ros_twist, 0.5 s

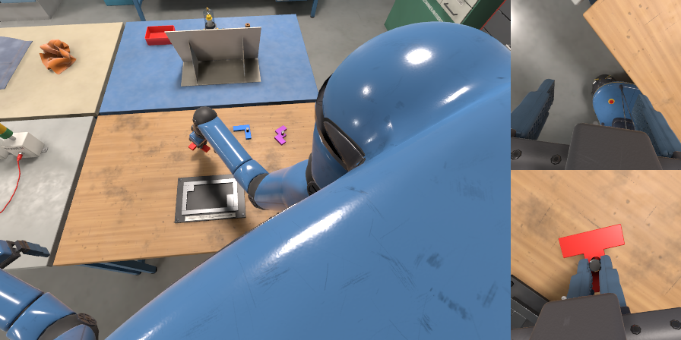R 618 -276 83, 34 3 -94, 10 -99 0, 13. L 562 348 200, 0 0 -100, 0 -100 0, 94. Base. Head -45 62. Camera 76 -45 877, 33 -33 -88, -71 -71 0

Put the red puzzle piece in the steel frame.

right_twist: {linear: {x: -0.216, y: 0.169, z: -0.005}, angular: {x: 0.00, y: 0.00, z: 1.01}}
right_gripper: {position: 0.000}
left_twist: {linear: {x: 0.000, y: 0.000, z: 0.000}, angular: {x: 0.00, y: 0.00, z: 0.00}}
left_gripper: {position: 0.094}
cmd_vel: {linear: {x: 0.000, y: 0.000}, angular: {z: 0.000}}
head: {pan: 0.00, tilt: 0.00}
